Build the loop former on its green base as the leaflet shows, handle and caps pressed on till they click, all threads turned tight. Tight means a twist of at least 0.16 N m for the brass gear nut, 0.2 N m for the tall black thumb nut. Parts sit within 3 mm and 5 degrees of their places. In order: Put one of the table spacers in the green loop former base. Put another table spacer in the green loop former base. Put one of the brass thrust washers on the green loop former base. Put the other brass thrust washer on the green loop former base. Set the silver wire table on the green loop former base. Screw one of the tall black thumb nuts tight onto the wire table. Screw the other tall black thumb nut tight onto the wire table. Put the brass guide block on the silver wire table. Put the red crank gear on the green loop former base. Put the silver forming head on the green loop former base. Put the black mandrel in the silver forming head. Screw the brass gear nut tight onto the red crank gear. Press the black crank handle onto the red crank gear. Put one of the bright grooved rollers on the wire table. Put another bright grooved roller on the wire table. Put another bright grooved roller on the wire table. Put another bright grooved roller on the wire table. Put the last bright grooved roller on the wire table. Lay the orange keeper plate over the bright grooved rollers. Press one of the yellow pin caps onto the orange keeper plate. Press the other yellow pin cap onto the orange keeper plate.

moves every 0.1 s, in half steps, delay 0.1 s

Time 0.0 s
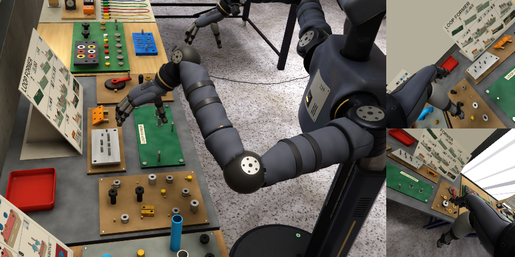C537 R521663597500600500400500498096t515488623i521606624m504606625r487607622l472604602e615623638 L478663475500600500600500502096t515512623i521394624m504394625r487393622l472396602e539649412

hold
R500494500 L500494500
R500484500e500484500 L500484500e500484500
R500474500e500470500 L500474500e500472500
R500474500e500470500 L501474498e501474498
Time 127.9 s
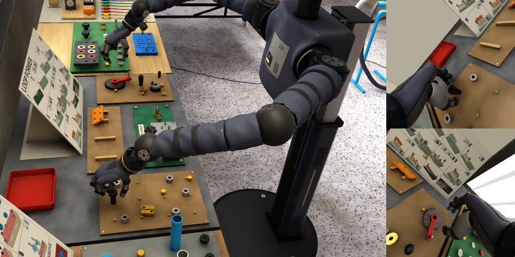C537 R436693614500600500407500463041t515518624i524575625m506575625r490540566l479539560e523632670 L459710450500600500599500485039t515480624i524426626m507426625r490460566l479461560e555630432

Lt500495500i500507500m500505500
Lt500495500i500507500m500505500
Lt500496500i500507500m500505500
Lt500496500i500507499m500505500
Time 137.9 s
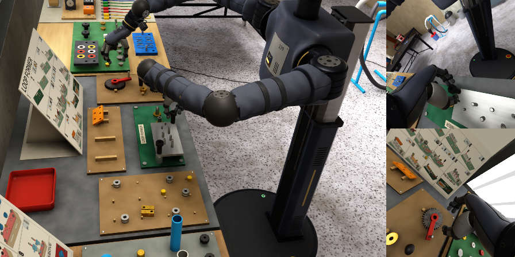C537 R436694614500600500407500463041t515518624i524575625m506575625r490540566l479539560e523632670 L497700538500600499451499413030t515476624i524431625m507431625r490460562l479461556e532642457

L503498499502404501500r500500502l500500502e539464439
L503500499501416503500r500500501
L500500500499424502500l501500502
L499500502500430500500
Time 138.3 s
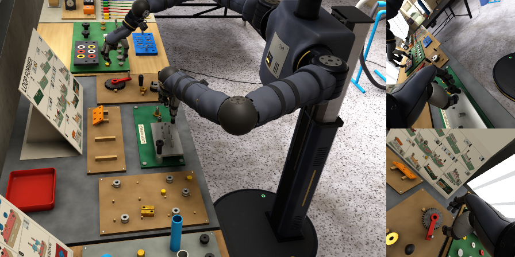C537 R437693614500600500407500463041t515518624i524575625m506575625r490540566l479539560e523632670 L497700538500600499510499400030t515476624i524431625m507431625r490460566l478461558e537636448

L500498500502434501500e505444498
L502498501502438501500
L504498502500436500500
L502500501500428500500
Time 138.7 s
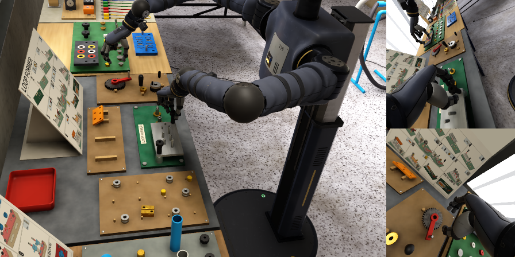C537 R437694614500600500407500463041t515518624i524575625m506575625r490540566l479539560e523632670 L497700538500600500555500417030t515476624i524431625m507431625r490460566l479461559e539626448

L497500501500424500500
L497500501500414500500
L497500501500400500500e460532553
L499500502499392502500e451522573
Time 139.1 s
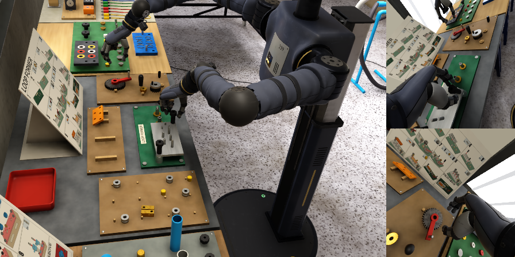C537 R437693614500600500407500463041t515518624i524575625m506575625r490540566l479539560e523632670 L497700538501600500591499458030t515476624i524431625m507431625r490460566l479461559e536632451

L499500502497390501500
L500500500498390499500
L502500501498390499500e461518596
L503502499498392499500e466482601
